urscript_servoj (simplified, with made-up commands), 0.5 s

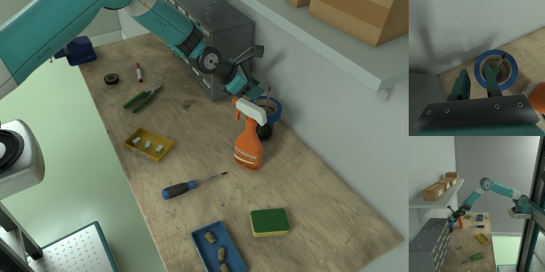R joints -7 59 88 20 -12 -157, 879 -108 144, 71 -25 -66, -34 -94 -1, 30. Torso joints 725. Camera 386 -674 709, 35 61 -71, 85 -52 -3
servoj([-0.1262, 1.0315, 1.5339, 0.3516, -0.2105, -2.7319])
rq_move(172)
set_torso([0.725])

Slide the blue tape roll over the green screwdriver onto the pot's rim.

servoj([-0.1929, 0.8524, 1.7962, 0.4067, -0.2606, -2.6392])
rq_move(31)
